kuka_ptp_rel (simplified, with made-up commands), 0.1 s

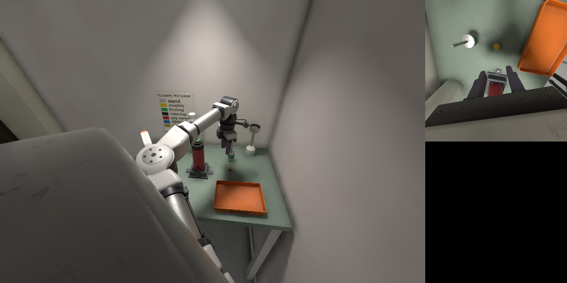R joints -84 101 86 77 81 97 30, 662 418 1046, -1 1 -100, -42 -91 0, 43. Torso joints 670. Base. Head 46 35. Camera 231 63 1479, 57 59 -57, 72 -69 0

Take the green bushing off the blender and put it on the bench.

PTP_REL {A1 -1.00, A2 1.02, A3 -1.18, A4 -0.67, A5 -0.46, A6 1.21, A7 5.39}
